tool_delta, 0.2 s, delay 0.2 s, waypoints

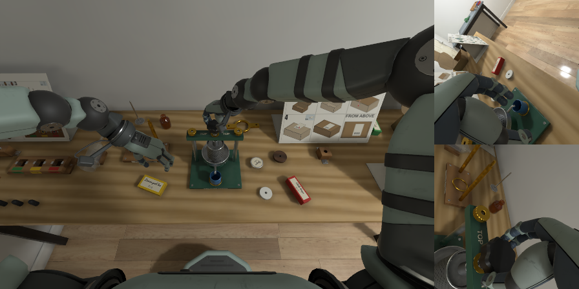R -7 454 405, 1 100 0, -71 1 71, 46, tips 12 11 105, 21 69 105, 5 69 105, -8 34 52. L -168 445 249, 0 100 0, -100 0 10, 46, tips 12 -10 104, 20 -68 105, 5 -69 105, -8 -34 55. Base. Head 0 54. Camera 695, 0 81 59, 100 0 0

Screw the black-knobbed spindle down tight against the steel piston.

R499501500500500554485t503524495i498487498m500486497r500500498 L500501500500499500499t500500500i500500500m500501500r500500500 B500500500 E500499
